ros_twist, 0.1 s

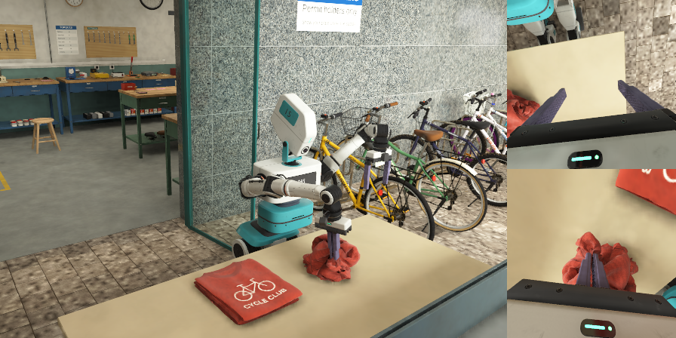R 628 -251 930, 0 17 -99, -97 -25 -4, 5. L 394 253 1054, 0 0 -100, 0 100 0, 128. Base. Camera 1660 -1396 1741, -77 56 -30, 58 81 2

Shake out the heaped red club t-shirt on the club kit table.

right_twist: {linear: {x: -0.023, y: 0.017, z: 0.158}, angular: {x: -0.24, y: -0.40, z: 0.32}}
right_gripper: {position: 0.000}
left_twist: {linear: {x: 0.000, y: 0.000, z: 0.000}, angular: {x: 0.00, y: 0.00, z: 0.00}}
left_gripper: {position: 0.128}
cmd_vel: {linear: {x: 0.000, y: 0.000}, angular: {z: 0.00}}
